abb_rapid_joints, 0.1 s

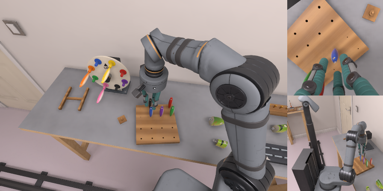R joints -2 -72 24 82 -26 88 15, 320 375 141, 0 0 -100, -56 83 0, 28. Torso joints 721. Base. Camera 2 209 667, 51 33 -79, 55 -84 0
MoveAbsJ [-2.1,-72.2,24.3,81.6,-25.9,88.3,14.6], vmax, fine, tool0;
g_MoveTo 27.9;
Set_torso [721.1];
Set_base [0.0,0.0,0.0];

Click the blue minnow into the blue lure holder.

MoveAbsJ [0.4,-75.1,26.9,85.1,-23.0,80.5,17.8], vmax, fine, tool0;
g_MoveTo 24.9;
